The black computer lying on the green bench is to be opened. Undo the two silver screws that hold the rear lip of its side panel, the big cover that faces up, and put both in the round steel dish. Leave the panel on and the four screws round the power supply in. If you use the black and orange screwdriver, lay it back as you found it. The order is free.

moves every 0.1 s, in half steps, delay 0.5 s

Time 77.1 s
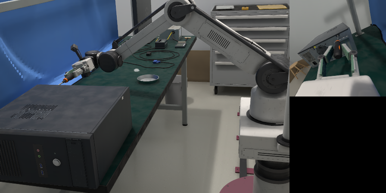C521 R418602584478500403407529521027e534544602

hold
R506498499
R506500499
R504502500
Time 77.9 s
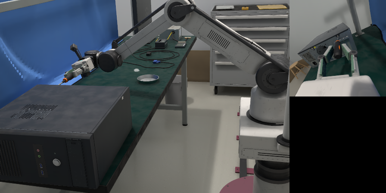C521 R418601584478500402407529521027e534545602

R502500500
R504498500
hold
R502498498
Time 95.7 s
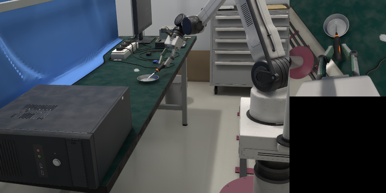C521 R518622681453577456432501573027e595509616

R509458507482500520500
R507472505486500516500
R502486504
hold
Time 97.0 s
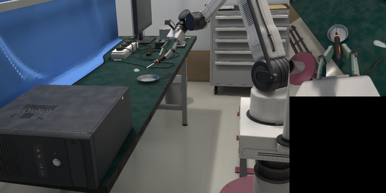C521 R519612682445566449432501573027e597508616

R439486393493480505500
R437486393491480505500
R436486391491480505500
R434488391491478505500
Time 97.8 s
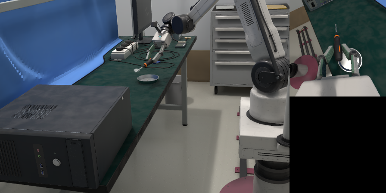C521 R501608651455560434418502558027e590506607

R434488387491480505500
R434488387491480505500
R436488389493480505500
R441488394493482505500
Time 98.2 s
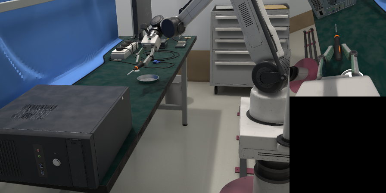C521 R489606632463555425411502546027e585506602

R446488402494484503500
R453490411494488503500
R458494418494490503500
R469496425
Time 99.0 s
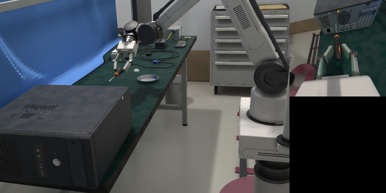C521 R468602594479548415403501525027e572508593

hold
hold
hold
R497496494502500500500
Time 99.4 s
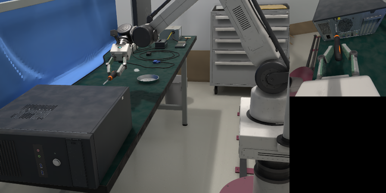C521 R463601582481546413402500521027e570509590

R497496490
R496496484
R496498486502500500500
R496498486
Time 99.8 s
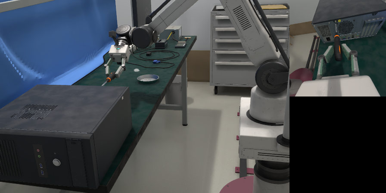C521 R462601578481545413402500521027e570508588

R497498488502500500500
R497496488502500500500
R497496490
R497498492
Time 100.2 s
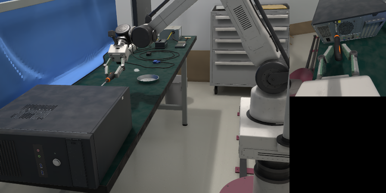C521 R462601577481546413402500522027e570508587

R499500494
R500500496
hold
hold
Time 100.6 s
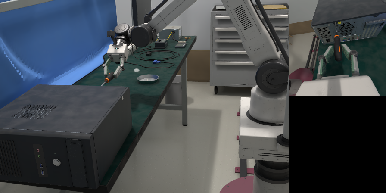C521 R461600574481547414402500521027e570507586

R498502500
R496502500
R498502500
R502502498
R506500497
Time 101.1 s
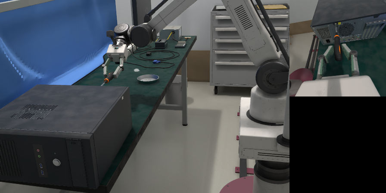C521 R461600574481548414402500521027e571507586

R506500497
hold
R498498500
R494498501
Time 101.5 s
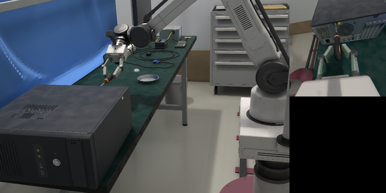C521 R460600574481548414402500521027e570507586

R494496501
hold
R502498500
R504500500
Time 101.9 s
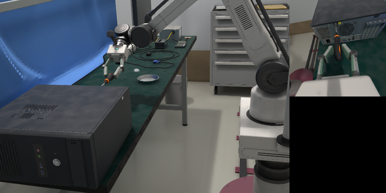C521 R461600573481548414402500522027e571507586

R506502497
R502504500
R498506500
R496504500
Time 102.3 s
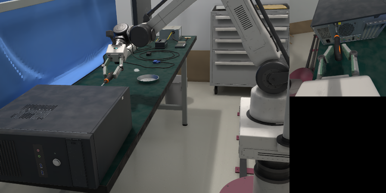C521 R460600573482548414402500521027e570507586

R494504501
R498502500
R500502500
R504500500
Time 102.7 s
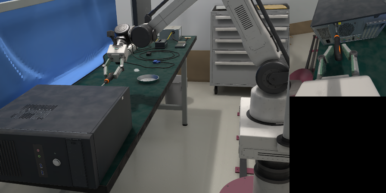C521 R461600573481547414402500522027e571507586

R504496500
R502496498
R498498496
hold
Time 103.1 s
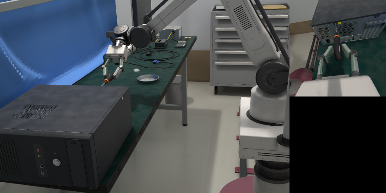C521 R460601573482547414402500521027e570508586

hold
hold
R500498500486500502500
R500498500472500505500
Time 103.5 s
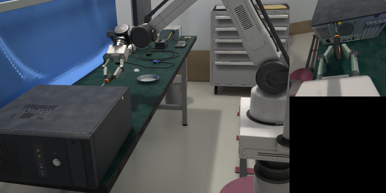C521 R461601573481548414402500522027e571507586

R498500500461500509500
R498500500459500509500
R500502500457500509500
R500502500457502509500
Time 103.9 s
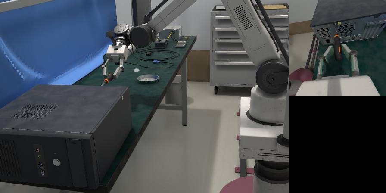C521 R461601573481547414402500521027e570507586

R500502498457500509500
R500502498461500509500
R500500498472500505500
hold
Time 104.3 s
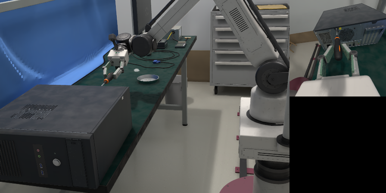C521 R460600573480527406402500521027e565511590

R500500498494500501500
hold
hold
R500496498507500523500
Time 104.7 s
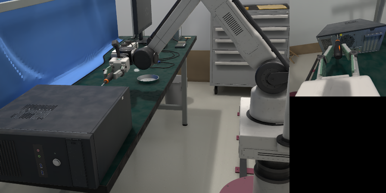C521 R461601573479503402402500521027e557518595

R502498498512502549500
R502498500520502582500
R502498500525502606500
R502498498529502621500
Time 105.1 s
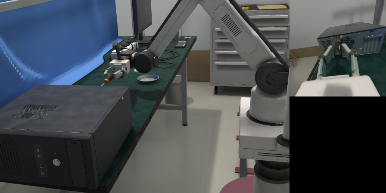C521 R461601573478499402402500522027e554521596

R500502498528502628500
R500502498528502628500
R498504500526502628500
R500500500528502628500
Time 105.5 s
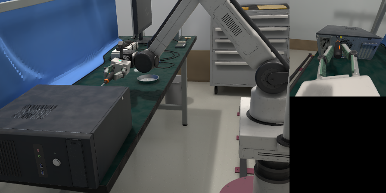C521 R461601573478500402407468521027e555520596

R498502500526502628500
R498502500526500628500
R498502500525500626500
R498500498527500626500
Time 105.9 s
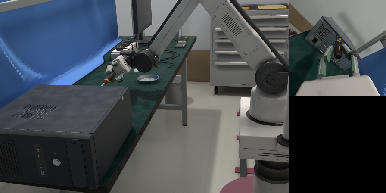C521 R461601573479501402455411509027e555520596

R498500500528500628500
R498502500528500628500
R496502500528500628500
R498502500528502628500
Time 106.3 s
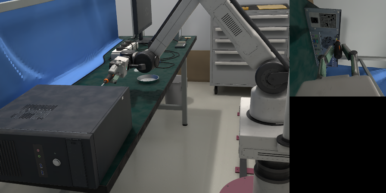C521 R461602573478500402530405493027e555520596

R496498500530502627500
R496500500528504628500
R496498500527504626500
R496498500527504626500
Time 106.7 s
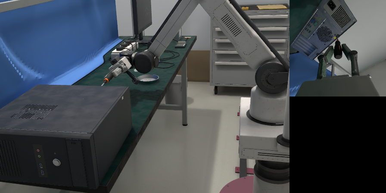C521 R461602574479500402587454481027e554521596

R496496500528504628500
R496498500526504628500
R496498500523504620500
R498498504514504581500
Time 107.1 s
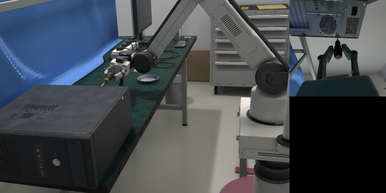C521 R461602574480500402593530481027e554521596

R499498508504502534500
R503498510495502489500
R503496508489502459500
R502500504481500424500
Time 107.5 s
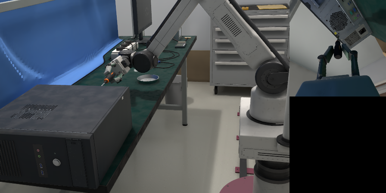C521 R460602574479501402546588491027e554521596

R502502500475500394500
R502504500471500375500
R504500498472500366500
R502500500471498364500
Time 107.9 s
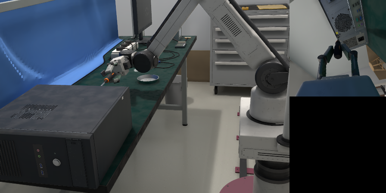C521 R460602575478500402528596494027e554521597

R502500500469498365500
R502500500469500365500
R502498500469500365500
R504498500469500365500
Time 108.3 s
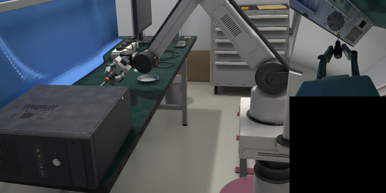C521 R461602575477499403578559482027e554521597

R502498500469500365500
R502498500469500365500
R502496500469500365500
R500496500469500365500
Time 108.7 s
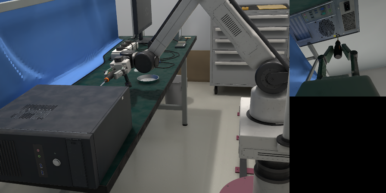C521 R461602575478500402596480478027e555521597

R500498500467500365500
R500500500467500365500
R500498500469500365500
R500496500469500365500
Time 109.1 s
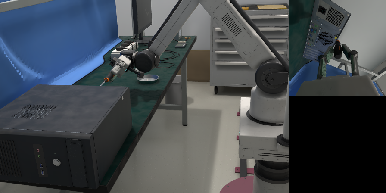C521 R462601575478500402550414488027e555520597

R498496500469500365500
R496498500469500365500
R496498500469500365500
R496500500469500365500
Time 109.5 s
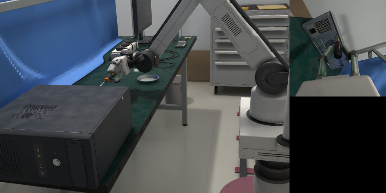C521 R462601575478500402471404507027e555520597

R498500500470500373500
R498500500479500410500
hold
R500500500
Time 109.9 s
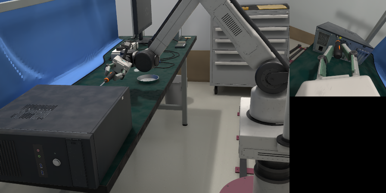C521 R461601575478500402412458520027e555520597

hold
hold
R498502496500500500500
R497506492
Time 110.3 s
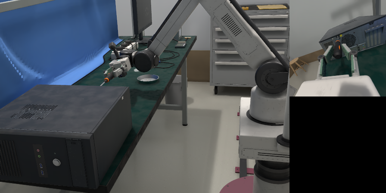C521 R461601575478500402406525521027e555520597

R499504492
R503502496
R508498497
R508498497
R504498498
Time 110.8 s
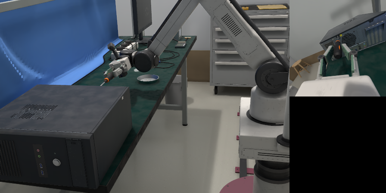C521 R461601575478500402406528521027e555520597

R498498498
R494498501
hold
hold
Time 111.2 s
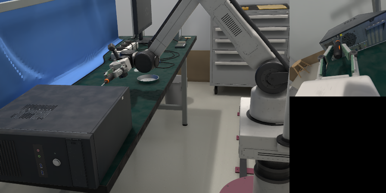C521 R461601574478500403406528521027e555520596

R502498500
R504498500
R506500497
hold
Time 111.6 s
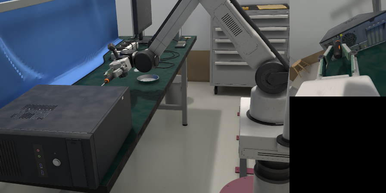C521 R461601574478500402406528521027e555520596

R500504500
R496504500
R496504500
hold
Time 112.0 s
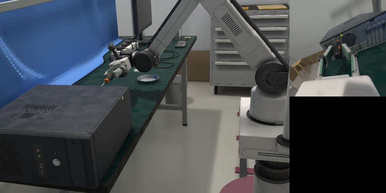C521 R461601574478500403406528521027e555520596

R502500500
R504498500
hold
R502498498
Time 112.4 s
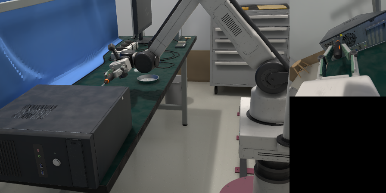C521 R461601574478499402406528521027e555520596

R500500496
hold
hold
hold
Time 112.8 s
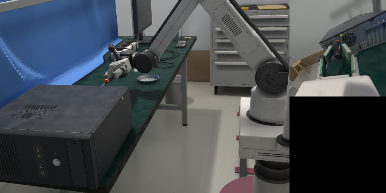C521 R461601574478500403406528521027e555520596

hold
R498500500505498522500
R498498500512498549500
R502500498520500584500
R502500498525500610500
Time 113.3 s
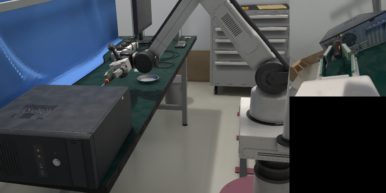C521 R461601574478500403406528521027e555520596

R502502498527500626500
R500502498530500633500
R500502498531500635500
R498502500531500635500
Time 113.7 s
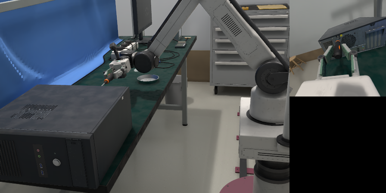C521 R461601574479500402403510521027e555520596

R498502500531500635500
R496504500529500636500
R500502498529502636500
R498502498529502636500
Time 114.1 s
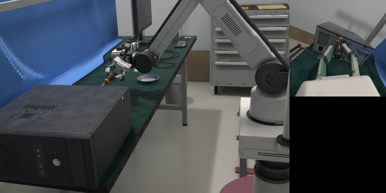C521 R461601574478500402423439517027e555520596

R500500498531502635500
R498500500531500635500
R498500500531500635500
R496500500531500635500
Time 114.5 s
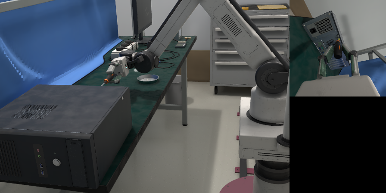C521 R461602574479500402493400501027e554521596

R496498500531500635500
R496498500531500635500
R498500498529502636500
R498498498529502636500
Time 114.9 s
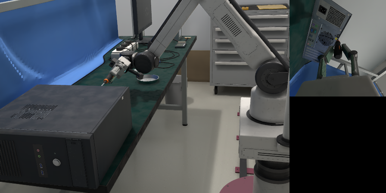C521 R461602574478500402567427485027e554521596

R498498498529502636500
R498498500529502636500
R498496500529502636500
R498498500526502628500
